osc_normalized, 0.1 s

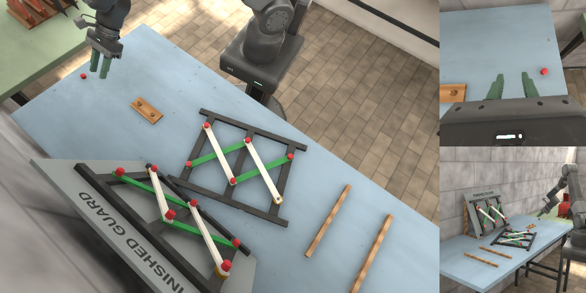R 517 -396 917, 66 -6 -75, -10 -99 -1, 36. Camera 794 208 1564, -37 -17 -91, -52 85 5

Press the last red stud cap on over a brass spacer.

[0.013, -0.141, -0.039, -0.009, 0.007, -0.078, 0.35]
